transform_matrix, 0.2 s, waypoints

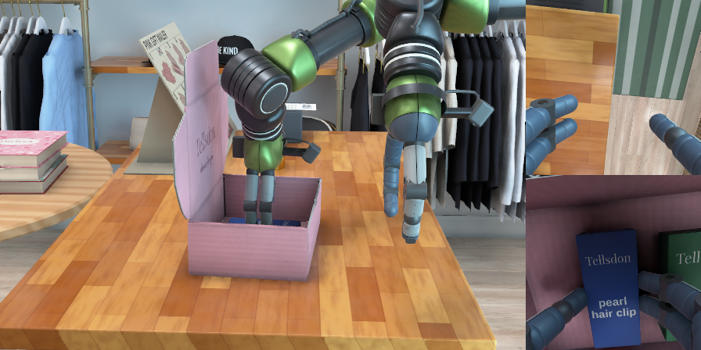R 422 -21 28, 0 0 -100, 10 99 0, 41, tips 0 -30 145, 12 28 146, -12 28 146. L 252 295 148, 0 0 -100, 0 100 0, 64, tips 0 41 145, 12 -40 147, -12 -40 146. Base. Camera 370 1125 422, 5 -96 -27, -100 -5 0
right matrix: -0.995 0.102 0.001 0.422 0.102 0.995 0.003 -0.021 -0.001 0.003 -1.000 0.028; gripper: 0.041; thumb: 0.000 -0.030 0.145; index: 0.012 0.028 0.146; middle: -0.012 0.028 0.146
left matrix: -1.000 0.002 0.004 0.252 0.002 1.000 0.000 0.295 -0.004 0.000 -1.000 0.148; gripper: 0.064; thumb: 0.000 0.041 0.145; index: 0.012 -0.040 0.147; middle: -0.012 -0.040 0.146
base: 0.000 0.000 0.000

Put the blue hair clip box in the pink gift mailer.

right matrix: -0.995 0.100 0.000 0.424 0.100 0.995 0.004 -0.002 0.000 0.004 -1.000 0.024; gripper: 0.027; thumb: 0.000 -0.020 0.143; index: 0.012 0.021 0.145; middle: -0.012 0.021 0.145
left matrix: -1.000 0.002 0.005 0.252 0.002 1.000 0.000 0.295 -0.005 0.000 -1.000 0.148; gripper: 0.063; thumb: 0.000 0.040 0.145
